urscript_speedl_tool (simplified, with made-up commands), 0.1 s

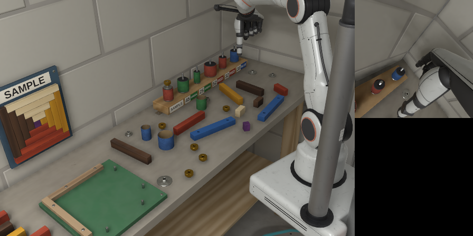R 253 690 1670, 0 100 4, 30 -4 95, 99, tips 22 -16 175, 21 148 176, 9 62 106, -14 57 94, -30 56 84. Base. Camera 832, -3 54 84, 100 5 0

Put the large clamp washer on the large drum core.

speedl(in_tool([-0.012, 0.008, 0.020, 0.01, -0.01, 0.09]), a=5)
rq_move(111)
set_thumb([0.010, 0.053, 0.001])
set_index([0.004, -0.053, 0.003])
set_middle([0.000, 0.000, 0.000])
set_ring([0.000, 0.000, 0.000])
set_little([0.000, 0.000, 0.000])
set_base([0.000, 0.000, 0.00])
